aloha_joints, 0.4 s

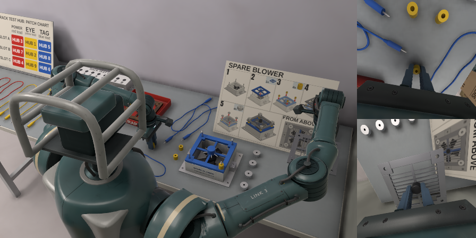R joints 101 35 -102 50 -79 91 -89, 608 -335 144, 1 1 -100, 97 22 1, 22. L joints 105 53 -121 117 -91 69 -15, 396 228 17, 0 0 -100, -98 -22 0, 17. Torso joints 365. Base. Camera -224 -486 968, 56 50 -66, 62 -78 -7
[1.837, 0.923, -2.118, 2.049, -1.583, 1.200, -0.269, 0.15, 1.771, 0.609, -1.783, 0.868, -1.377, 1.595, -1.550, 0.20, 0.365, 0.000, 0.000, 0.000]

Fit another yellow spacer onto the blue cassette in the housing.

[1.911, 0.929, -2.098, 2.063, -1.511, 1.254, -0.282, 0.10, 1.771, 0.610, -1.783, 0.870, -1.377, 1.595, -1.549, 0.12, 0.366, 0.000, 0.000, 0.000]
